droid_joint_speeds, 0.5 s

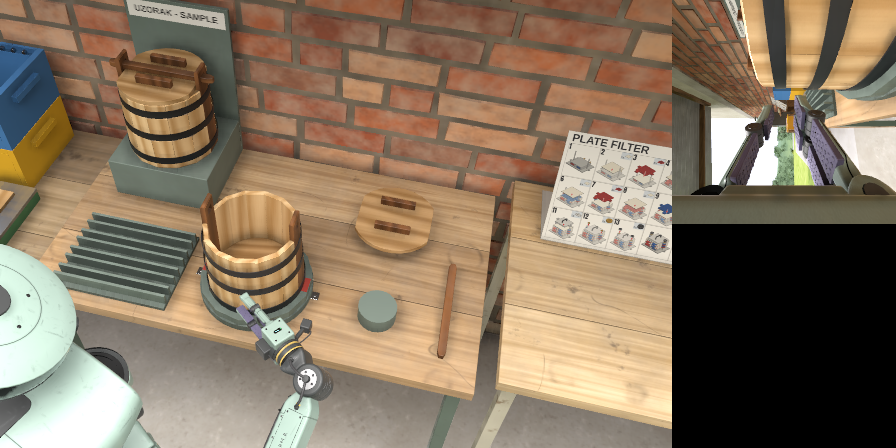R joints 104 53 -82 122 -42 66 28, 598 -37 182, 31 95 -2, -1 -2 -100, 26. Torso joints 617. Base. Camera -14 -637 1423, 56 35 -75, 55 -83 3

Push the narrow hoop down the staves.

[-0.05, -0.02, -0.14, 0.23, -0.17, -0.28, 0.11, 0.78, 0.000, -0.001, 0.000, 0.000]
